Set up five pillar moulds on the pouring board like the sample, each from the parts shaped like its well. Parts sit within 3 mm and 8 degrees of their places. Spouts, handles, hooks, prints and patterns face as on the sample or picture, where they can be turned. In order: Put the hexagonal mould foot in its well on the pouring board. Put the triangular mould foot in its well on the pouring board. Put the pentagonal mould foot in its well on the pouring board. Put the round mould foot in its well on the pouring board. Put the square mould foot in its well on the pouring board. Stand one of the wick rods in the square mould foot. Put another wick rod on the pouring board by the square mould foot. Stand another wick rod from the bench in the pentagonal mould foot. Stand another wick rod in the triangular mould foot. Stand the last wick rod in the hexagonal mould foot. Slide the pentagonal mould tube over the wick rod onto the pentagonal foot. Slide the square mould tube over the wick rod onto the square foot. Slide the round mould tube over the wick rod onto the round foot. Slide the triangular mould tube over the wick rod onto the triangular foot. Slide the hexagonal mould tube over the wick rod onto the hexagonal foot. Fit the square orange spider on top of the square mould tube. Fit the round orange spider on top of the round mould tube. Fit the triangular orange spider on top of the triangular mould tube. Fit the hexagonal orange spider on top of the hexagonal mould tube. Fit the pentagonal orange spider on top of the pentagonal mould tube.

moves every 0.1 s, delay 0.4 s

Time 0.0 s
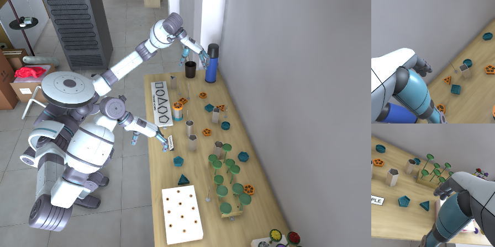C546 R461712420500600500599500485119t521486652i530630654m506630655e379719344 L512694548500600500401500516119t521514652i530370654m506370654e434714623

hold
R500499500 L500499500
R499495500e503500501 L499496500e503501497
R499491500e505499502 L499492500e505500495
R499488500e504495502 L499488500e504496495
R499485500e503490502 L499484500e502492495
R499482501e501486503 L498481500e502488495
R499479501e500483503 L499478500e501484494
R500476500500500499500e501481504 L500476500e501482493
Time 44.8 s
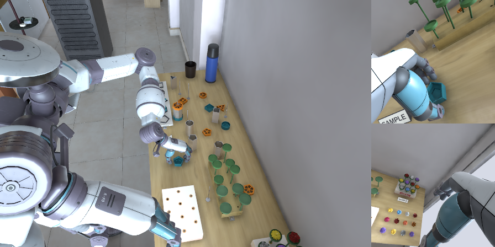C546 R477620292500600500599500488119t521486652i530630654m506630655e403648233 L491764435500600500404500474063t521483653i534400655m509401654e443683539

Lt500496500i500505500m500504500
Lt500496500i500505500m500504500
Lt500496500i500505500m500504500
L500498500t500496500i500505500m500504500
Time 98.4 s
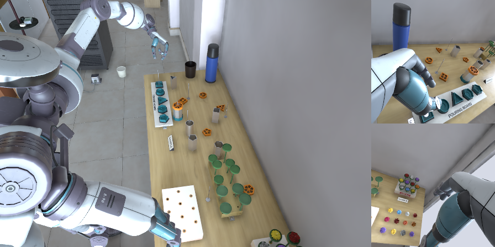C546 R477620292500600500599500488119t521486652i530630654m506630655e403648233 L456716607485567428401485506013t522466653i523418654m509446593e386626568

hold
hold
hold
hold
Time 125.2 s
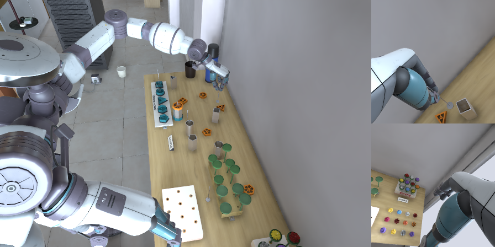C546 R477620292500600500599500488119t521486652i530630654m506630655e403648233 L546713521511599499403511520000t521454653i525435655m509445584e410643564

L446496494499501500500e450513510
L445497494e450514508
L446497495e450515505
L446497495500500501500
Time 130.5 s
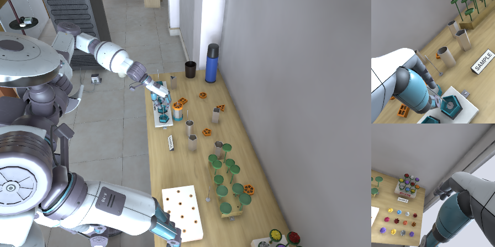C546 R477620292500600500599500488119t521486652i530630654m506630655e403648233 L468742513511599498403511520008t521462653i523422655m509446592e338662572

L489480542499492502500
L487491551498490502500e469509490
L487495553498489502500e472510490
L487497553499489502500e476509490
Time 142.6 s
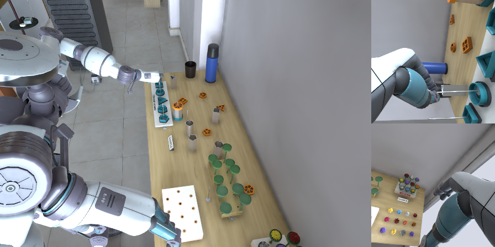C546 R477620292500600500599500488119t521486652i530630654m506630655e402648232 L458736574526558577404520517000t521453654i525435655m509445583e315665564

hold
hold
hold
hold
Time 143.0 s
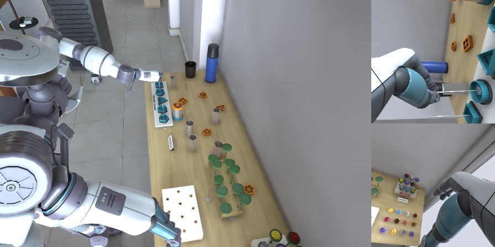C546 R477620292500600500599500488119t521486652i530630654m506630655e402648232 L457735576526559577404520517000t522454654i525435655m509445583e313665563

hold
L500501500
L500502500
L500503500
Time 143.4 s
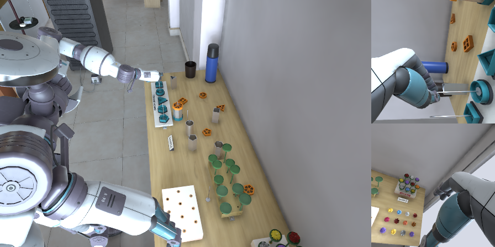C546 R477620292500600500599500488119t521486652i530630654m506630655e402648232 L457735576526559577404520517000t522454654i525435655m509445583e313665563

L500503500
hold
L500501499
hold
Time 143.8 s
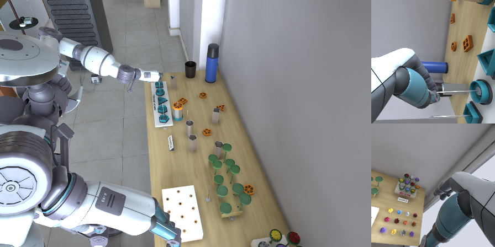C546 R477620292500600500599500488119t521486652i530630654m506630655e402648232 L457736576526559577404520517000t522454654i525435655m509445583e313665563

hold
Lt501496498i501503499
Lt500498500i500501500
Lt500501500i500499500
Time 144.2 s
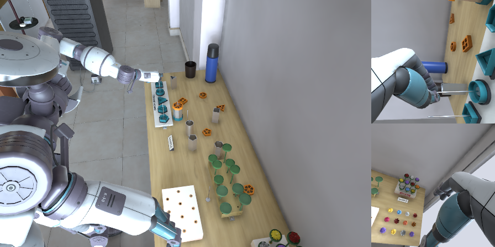C546 R477620292500600500599500488119t521486652i530630654m506630655e402648232 L457737575526559577404520517000t522454654i525435655m509445583e314665563

hold
Li499498501
Lt501500500i499496501
Lt501502500i499494501
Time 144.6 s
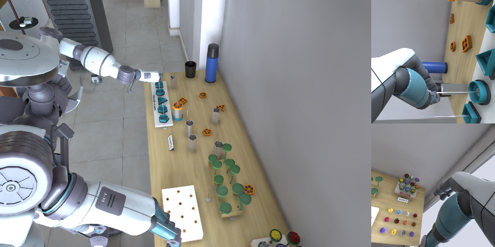C546 R477620292500600500599500488119t521486652i530630654m506630655e402648232 L457737575526559577404520517000t521455654i525436655m509445583e314665563

Lt500505499i499490500m500500503
Lt499508499i498487500m500501506
Lt500508499i499491499m500500507
Lt500504500m500500503
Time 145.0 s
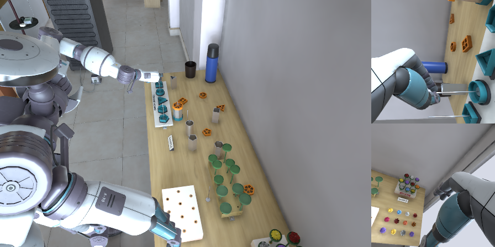C546 R477620292500600500599500488119t521486652i530630654m506630655e402648232 L457737575526559577404520517000t522456654i525433656m509445583e314665563

Lt500501500m500500503
Lt500498500
Lm500500502
Lm500500502
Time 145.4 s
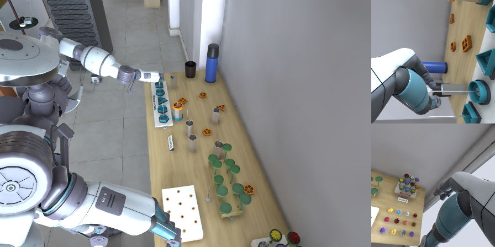C546 R477620292500600500599500488119t521486652i530630654m506630655e402648232 L457737575526559577404520517010t521464653i523422655m509446590e314665563

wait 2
L500490500t500501500i500499500
L501479499
L507473490496499501500
L515474478492498502500t500501500i500499500
L524481467488497503500e530496513
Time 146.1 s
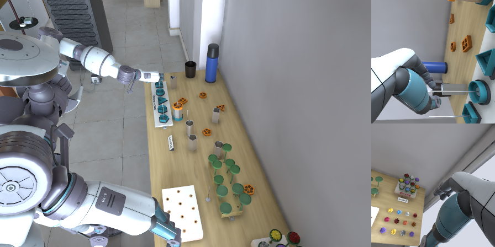C546 R477620292500600500599500488119t521486652i530630654m506630655e402648232 L457736575526559577404520517009t522463653i523421655m509446593e314665563

L529490461486497504500e541498515
L531495458485497504500e548496516
L530499458484497504500e550494515
L530498458484497503500e550492513
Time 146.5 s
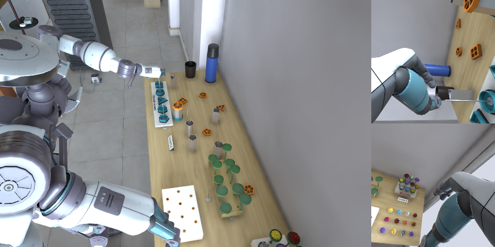C546 R477620292500600500599500488119t521486652i530630654m506630655e402648232 L461726569523565572403520513011t521464653i523420655m509446593e315663564

L528500458484497503500
L529499458483497502500
L530500459483497502500
L530501459484497501500
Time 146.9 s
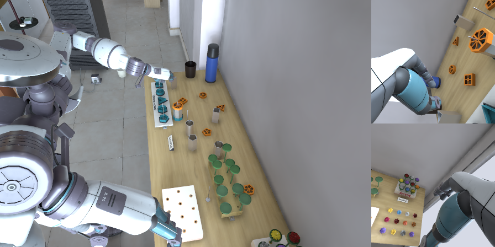C546 R477620292500600500599500488119t521486652i530630654m506630655e403648233 L474725551516581557402517505011t521464653i523420655m509446593e334661571

L529501459484497501500
L529502460483497501500
L528503460483497500500e541492497
L526506462485497499500e538493496
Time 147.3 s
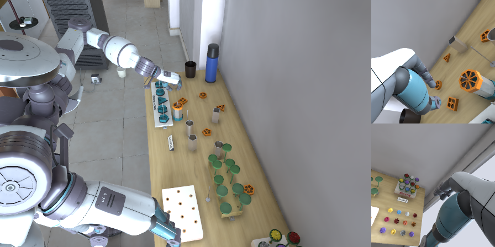C546 R477620292500600500599500488119t521486652i530630654m506630655e403648233 L486725532511592537401514497011t521464653i523420655m509446593e355657574

L524509466487498499500e533497496
L517514475490499500500e524500497
L510514486494499499500
L504509494497499499500
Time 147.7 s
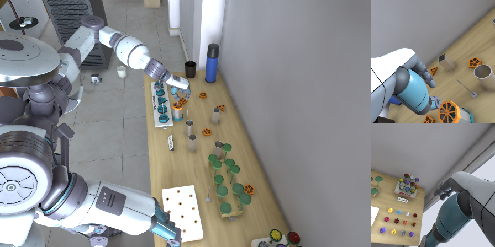C546 R477620292500600500599500488119t521486652i530630654m506630655e403648233 L498727514509599514401511489011t521464653i523420655m509446593e374654574

hold
hold
hold
L500506500500501500500
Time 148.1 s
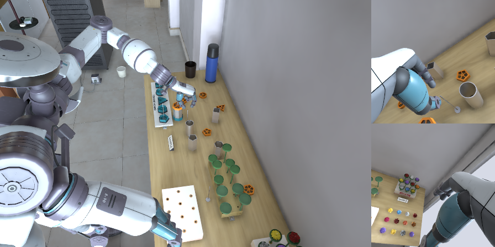C546 R478620292500600500599500488119t521486652i530630654m506630655e403648233 L504732504509600503402510485011t521464653i523420655m509446593e385654572

L500512500
L499516501
L500516501
L500518500
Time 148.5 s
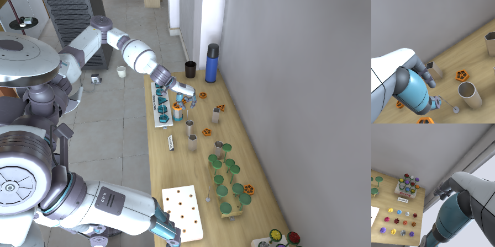C546 R477620292500600500599500488119t521486652i530630654m506630655e403648233 L504733504510600502402510485011t521464653i523420655m509446593e386654572

L500518500
L500516500
L500513500
L500507500
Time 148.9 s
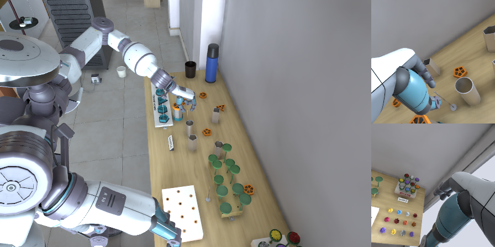C546 R477620292500600500599500488119t521486652i530630654m506630655e403648233 L504739504509600502401510486011t521464653i523420655m509446593e387656572

hold
hold
hold
L500501499t500499500i500501500
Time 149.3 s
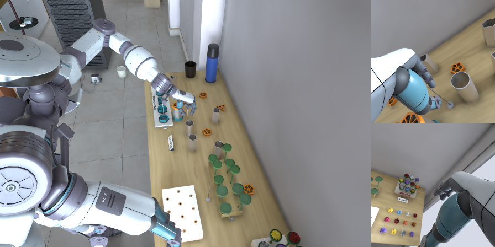C546 R477620292500600500599500488119t521486652i530630654m506630655e403648233 L504746504509600502401510486011t521464653i523420655m509446593e388658572

Lt500495500i500505500
hold
Lt500496500i501505500
Lt500496500i501505500
Lt500496500i501505500
Li500505500
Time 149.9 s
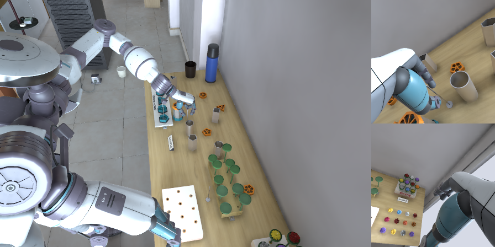C546 R477620292500600500599500488119t521486652i530630654m506630655e403648233 L504746504510600502401510486009t522463653i523421655m509446593e388658572

Lt499496500i500505500
Lt499496500i500505500
Lt500496500i501505500
Lt500496500
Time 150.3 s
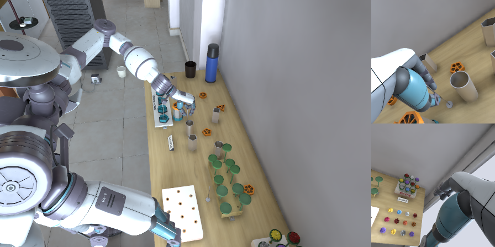C546 R477620292500600500599500488119t521486652i530630654m506630655e403648233 L504746504510600502401510486000t522458653i524428655m509446593e388658572

Lt501498499i501503499m500500499
Lt501496499i501505498m500500496
Lt501496498
L500496500t500494498i500506498m500500496
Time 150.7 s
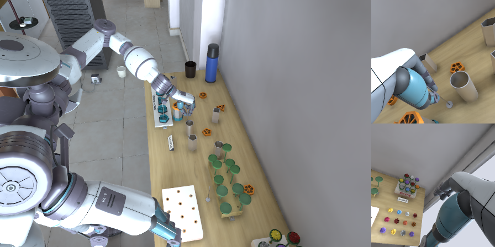C546 R477620292500600500599500488119t521486652i530630654m506630655e403648233 L504746504510600502401510486000t521454653i525432656m509446593e388658572

L500490500m500500496e498494501
L500485500t501495499m500500496e497492501
L500484500
L500489500m500500497
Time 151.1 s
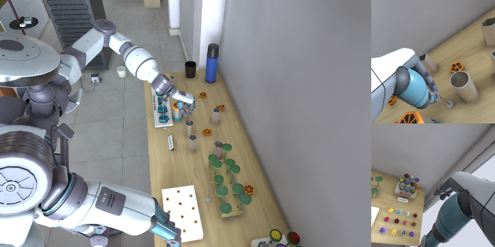C546 R477620292500600500599500488119t521486652i530630654m506630655e403648233 L504746504510600502401510486000t521453653i525434655m509446590e388658572

hold
hold
L500500500
L500498500
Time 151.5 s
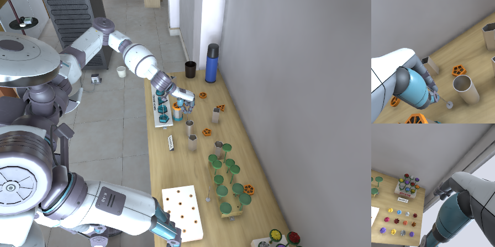C546 R477620292500600500599500488119t521486652i530630654m506630655e403648233 L504741504510599502402510486000t521453653i525434655m509446586e387656572

L500493500
L500486500
L500479500
L500473500
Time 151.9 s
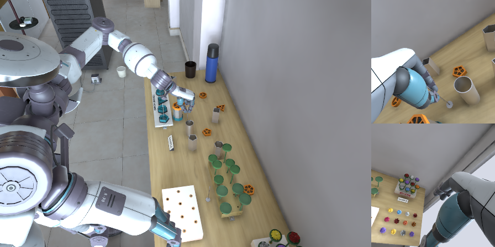C546 R477620292500600500599500488119t521486652i530630654m506630655e403648233 L504740504510600502401510486000t521453653i525434655m509446584e387656572

L499465500
L499458501e492488501
L498453502e491488501
L496451505e487489502
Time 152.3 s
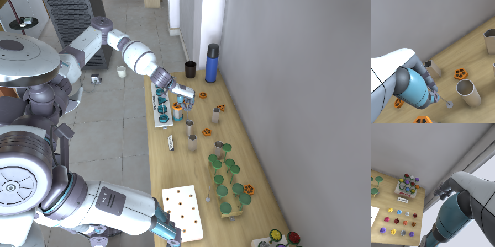C546 R477620292500600500599500488119t521486652i530630654m506630655e403648233 L504734504510600502402510486000t521453653i525434655m509446584e386655572

L487460516500498500500e476495503
L478471528500497500500
L470487536500496501500
L467500539500496501500
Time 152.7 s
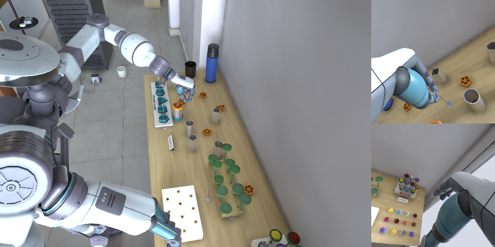C546 R477620292500600500599500488119t521486652i530630654m506630655e402648233 L504717505510599502402510486000t521453653i525434655m509446584e382651573

L467511540500496500500
L468515539500496500500
L468517538500496501500
L468517538500496501500
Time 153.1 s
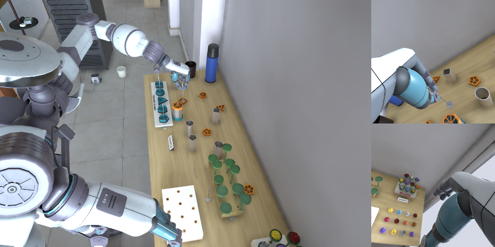C546 R477620291500600500599500488119t521486652i530630654m506630655e403648233 L495705515510599502402510482000t521453653i525434655m509446583e367651574

L468518538501496501500e452515489
L469520538501497500500e455516488
L471523535500497500500e459514486
L473527532500497500500
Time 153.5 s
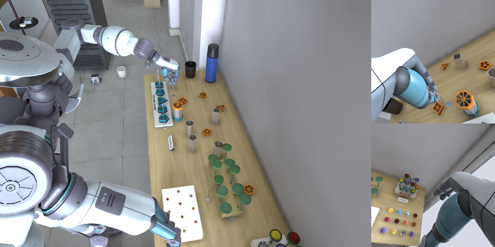C546 R477620292500600500599500488119t521486652i530630654m506630655e403648233 L481710531509600502403510477000t521453653i525434655m509446583e345658573

L479531525500497501500
L485532518
L492530510500499500500e493503497
L496526504e498503499
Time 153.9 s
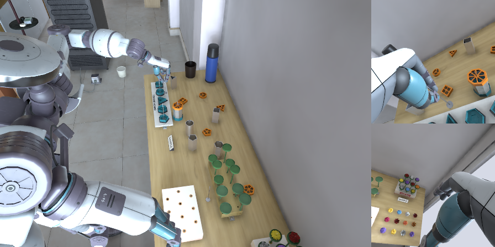C546 R477620292500600500599500488119t521486652i530630654m506630655e403648233 L468719547509600503405510472000t521453653i525434655m509446583e326664568

L499520501e502502501
L500513500
L500507500
hold
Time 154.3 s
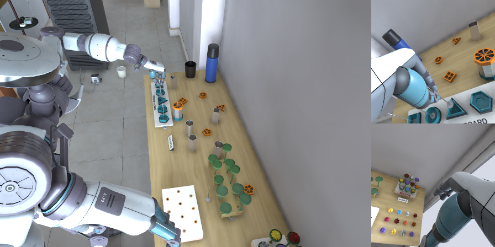C546 R477620292500600500599500488119t521486652i530630654m506630655e403648233 L461732555508600503405509469000t521453653i525434655m509446583e318665565

hold
L500501499501500500500
L500503499502500500500
L500504499
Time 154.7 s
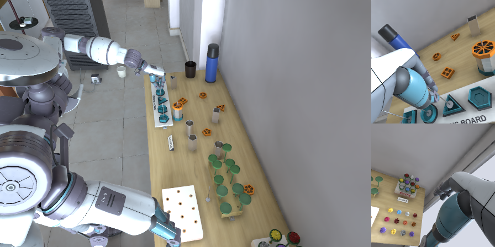C546 R477620292500600500599500488119t521486652i530630654m506630655e402647232 L461738556508600503405509469000t521453653i525434655m509446583e319666566

L500504500
L500504500
L500505500
L500506500
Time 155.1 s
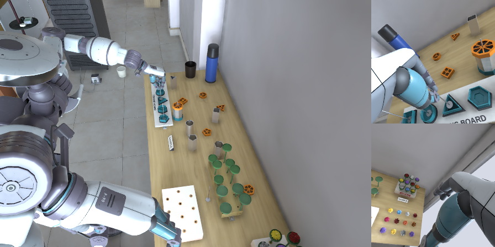C546 R477620292500600500599500488119t521486652i530630654m506630655e402647232 L461738555508600505405510469000t521453653i525434655m509446583e319666566

L500506500
L500504500
hold
hold
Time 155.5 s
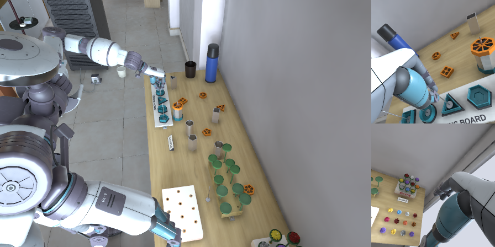C546 R477620292500600500599500488119t521486652i530630654m506630655e402647232 L461740555509600505405510469000t521453653i525434655m509446583e320665566

Lt501496499i500504499
Lt500499500i500501500
Lt500501500i500500499
Li500500499
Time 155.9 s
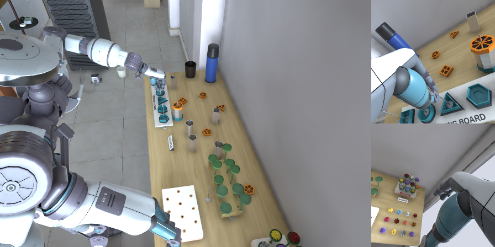C546 R477620292500600500599500488119t521486652i530630654m506630655e402647232 L461742555508600505405510469000t521453653i525434655m509446583e320665566

Lt500501500i500499500
Lt500501500i500498500
Lt500503500i499497500
Lt500506500i499492500m500500503
Lt501509500i499490500m500500506
Lt501506500i499492500m500500503
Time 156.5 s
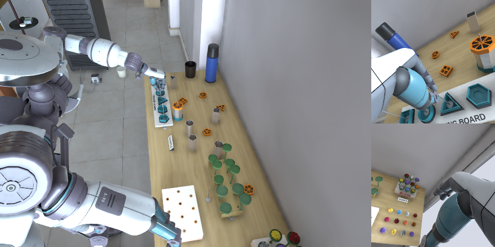C546 R477620292500600500599500488119t521486652i530630654m506630655e402647232 L461742555508600505405510469000t521455653i525432655m509446583e320665566

Lm500500503
Lm500500503
hold
Lm500500503
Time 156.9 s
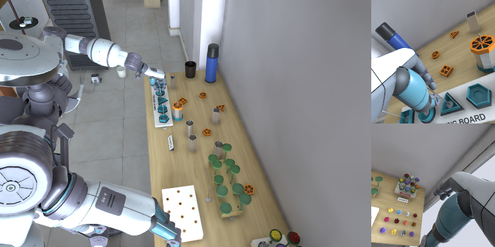C546 R477620292500600500599500488119t521486652i530630654m506630655e402647232 L461742555508600505405510469006t521462653i524424655m509446588e320665566

hold
hold
L500489500t500501500i500498500
L500476499
L501464495500499500500e496503497
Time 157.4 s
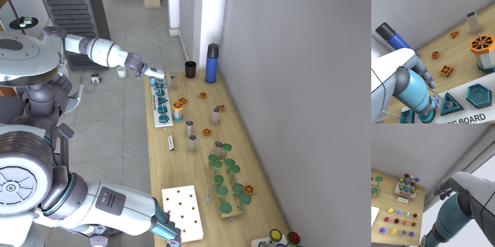C546 R477620292500600500599500488119t521486652i530630654m506630655e402647232 L461742555508600505405510469009t522463653i523421655m509446592e320665566

L505460487500498500500
L511469471500497500500
L518482456500495500500
L521494448500494500500
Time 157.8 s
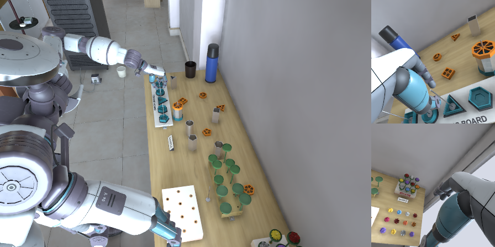C546 R477620292500600500599500488119t521486652i530630654m506630655e402647232 L461735555509599505405510469011t521464653i523420655m509446592e319665566

L522498447500494500500
L521500447500494500500
L521501447500494501500
L521501447500494501500
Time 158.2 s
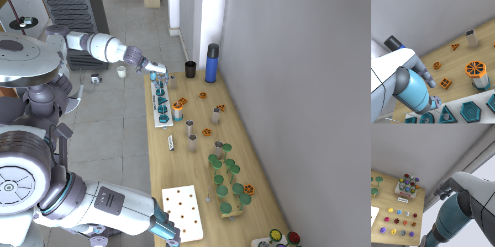C546 R477620292500600500599500488119t521486652i530630654m506630655e403648233 L466724541509599506407510464011t521464653i523419655m509446592e326664568

L521501446499494500500e578481502
L521501446499494500500e582479495
L521500447500494500500e585481488
L519502447500494501500e585485482
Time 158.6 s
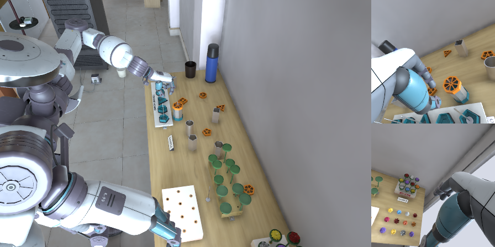C546 R477620292500600500599500488119t521486652i530630654m506630655e403648233 L475724519508599506411510455011t521464653i523419655m509446592e351658574

L520501447500494500500e584487475
L521500447500494500500e582490468
L521500447500494500500e577492464
L520501447500494500500e573495459
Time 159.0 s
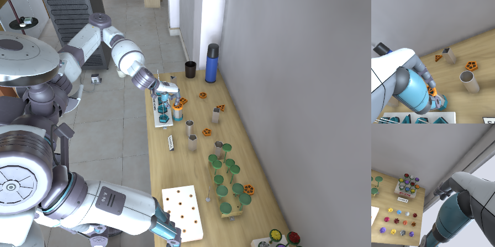C546 R477620292500600500599500488119t521486652i530630654m506630655e403648233 L484725496508599506416510447011t521464653i523419655m509446592e385650572

L520502447500494500500e568499456
L520500447500494500500e562500454
L521500447500494500500e557502450
L520501447500494500500e552503448
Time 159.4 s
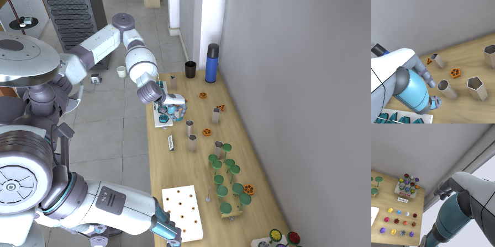C546 R477620292500600500599500488119t521486652i530630654m506630655e403648233 L492725474507599507421510440011t521464653i523419655m509446592e419646560

L520501446500494500500e549493443
L520502446500495500500e544476439
L521499447500494500500e538471438
L520499447500494500500e533475435
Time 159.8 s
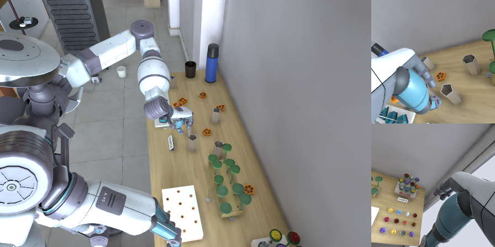C546 R477620292500600500599500488119t521486652i530630654m506630655e403648233 L501725452507599508427510433011t521464653i523419655m509446592e447646540

L519501447499494500500e528483437
L521500448499494499500e523493441
L521499448500494499500e520503444
L520502448500494500500e518510445
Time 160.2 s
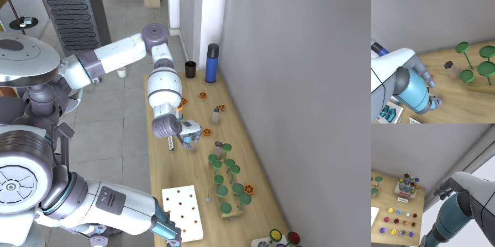C546 R477620292500600500599500488119t521486652i530630654m506630655e403648233 L510726429506599508433510426011t521464653i523419655m509446592e466639515

L520503448499494500500e515512446
L519506450499495499500e511513449
L517509454500496499500e508514451
L512513467500497499500e506517463
